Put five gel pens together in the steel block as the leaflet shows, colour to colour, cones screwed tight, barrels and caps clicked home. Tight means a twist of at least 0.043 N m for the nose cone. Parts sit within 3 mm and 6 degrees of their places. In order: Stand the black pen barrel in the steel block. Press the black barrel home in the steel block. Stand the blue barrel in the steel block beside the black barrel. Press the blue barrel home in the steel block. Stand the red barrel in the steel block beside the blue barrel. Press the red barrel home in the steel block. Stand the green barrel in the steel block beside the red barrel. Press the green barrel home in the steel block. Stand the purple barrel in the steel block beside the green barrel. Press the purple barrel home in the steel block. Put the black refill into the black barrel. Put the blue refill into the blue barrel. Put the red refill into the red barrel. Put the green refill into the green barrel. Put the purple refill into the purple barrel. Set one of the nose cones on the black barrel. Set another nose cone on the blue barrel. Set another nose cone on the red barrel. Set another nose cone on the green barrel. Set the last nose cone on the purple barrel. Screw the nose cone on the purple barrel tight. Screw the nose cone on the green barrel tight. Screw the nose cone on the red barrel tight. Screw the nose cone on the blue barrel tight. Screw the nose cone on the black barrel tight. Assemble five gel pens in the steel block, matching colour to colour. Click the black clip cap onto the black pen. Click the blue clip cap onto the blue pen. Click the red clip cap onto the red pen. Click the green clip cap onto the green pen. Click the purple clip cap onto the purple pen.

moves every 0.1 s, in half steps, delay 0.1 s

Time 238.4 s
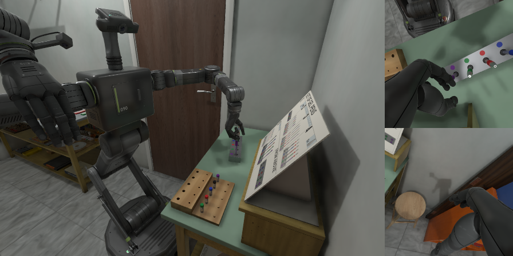C525 R431542335500600500579500439096t515488623i521606624m504606625r487607622l472604602e348539342 L561610459564577500577436500021t515467624i524431628m507432628r490460566l479461559e530543526

L497496503500372500500i499504499m500504499
L497498503500370500500i499504499m500505499
L497498503500370500500i500504499m499506499e505500478
L497498503500368500500i500504499m499505498
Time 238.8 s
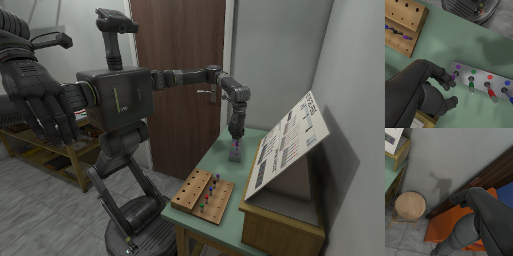C525 R431542335500600500579500439096t515488623i521606624m504606625r487607622l472604602e348539342 L560610461547576544556436552017t515467624i524435627m507435627r490460566l479461559e531543521

L497498503500370500500i500503499m499504498e501496492
L497498501498370499500i500503499m500502499
L497498501498370499500
L497500501500370500500e496498516
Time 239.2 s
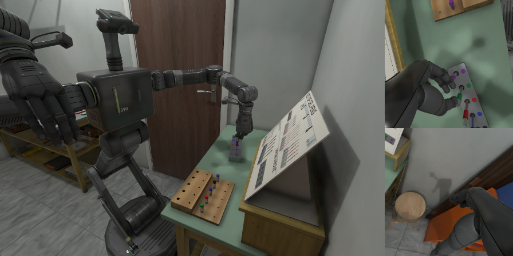C525 R431542335500600500579500439096t515488623i521606624m504606625r487607622l472604602e348539342 L558609462487577563485436575012t515467624i524440625m507440625r490460566l479461559e531543520

Re503502499 L497500501500370500500
L498498499500372500500
L496500500500370500500e492498536
L498496499500370500500
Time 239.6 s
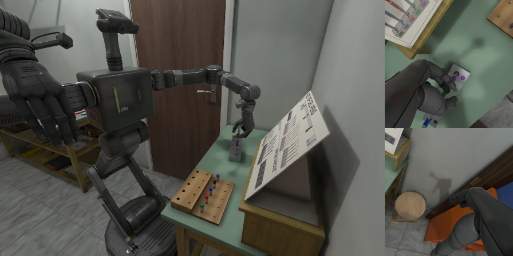C525 R431542335500600501579500439096t515488623i521606624m504606625r487607622l472604602e348539342 L555610460443577529432436536011t515467624i524441625m507440625r490460566l479461559e530543525

L498498499500368500500
L499500497502370501500
L500500496500370500500e488494534
L502498496500370500500
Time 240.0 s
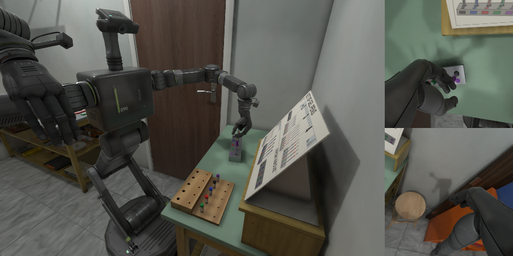C525 R431542335500600500579500439096t515488623i521606624m504606625r487607622l472604602e348539342 L555610458439577481427436477011t515467624i524441625m507440625r490460566l479461559e528543531

L503498499500368500500
L503498499499370502500m499500500
L503498499499370502500e496494509
L503500499499406502500
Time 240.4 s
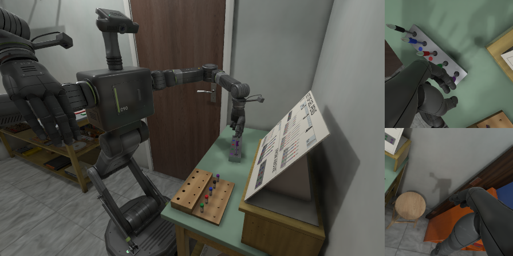C525 R431542335500600500579500439096t515488623i521606624m504606625r487607622l472604602e348539342 L557610456484576437480435426011t515467624i524441625m506440625r490460566l479461559e526542536

L500500500500454500500
hold
hold
L502516501
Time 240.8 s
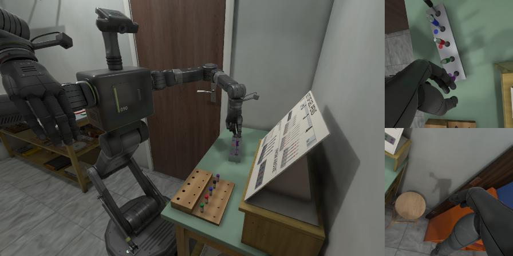C525 R431542335500600500579500439096t515488623i521606624m504606625r487607622l472604602e348539342 L558610455504576435504435424011t515467624i524441625m506440625r490460566l479461559e526542536

L502530501500508500500
L499528502500550500500
L497512501500596500500m501498501
L497508503502622501500i500496501m501495502
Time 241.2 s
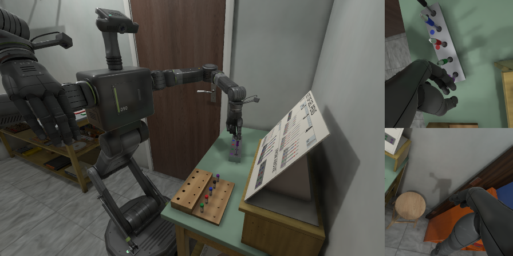C525 R430542335500600500579500439096t515488623i521606624m504606625r487607622l472604602e348539342 L558613455496576435495435424008t515467624i524443624m505444623r490460566l479461559e526543536

L498506504502630501500i500495502m502494503e509500478
L498506504502632501500i500494502m502493503
L498506504500632500500i500493502m502492504
L498508504500632500500e511502463
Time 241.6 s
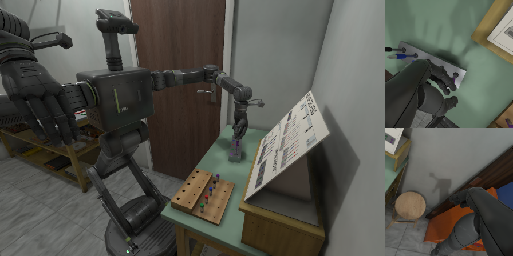C525 R430542335500600500579500439096t515488623i521606624m504606625r487607622l472604602e348540342 L556613457449577461439436454008t515467624i524444624m506444624r490460566l479461559e528543532

Re500500500 L498508506500632500500i500492502m501492503e512502460
L498508506502632501500m501492503e510502459
L500510506502632501500i500493502m501492503e511508463
L500510504502632501500i500492502e507502466
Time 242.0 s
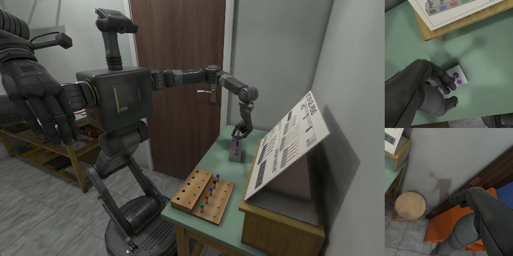C525 R430542335500600500579500439096t515488623i521606624m504606625r487607622l472604602e348539342 L555613459438577515425436519010t515467624i524442625m506442625r490460566l479461559e530544525

L501510507502632501500i500492502e507506473
L501508507502632501500m502491503e504504480
L501510507501632503500e502502486
L502510505501632503500i500491502
